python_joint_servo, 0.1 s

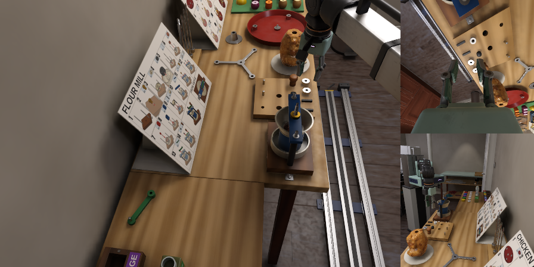R joints 33 91 126 124 0 -91 -129, 643 -389 172, 0 0 -100, 99 10 0, 40. Torso joints 695. Camera 377 333 779, 48 -44 -76, -76 -64 -11
arm.servo_j([0.581, 1.591, 0.126, 0.124, 0.004, -1.593, -2.256])
arm.gripper.move(0.040)
torso.move(0.695)

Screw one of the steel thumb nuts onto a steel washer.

arm.servo_j([0.622, 1.534, 0.144, 0.142, 0.000, -1.528, -2.250])
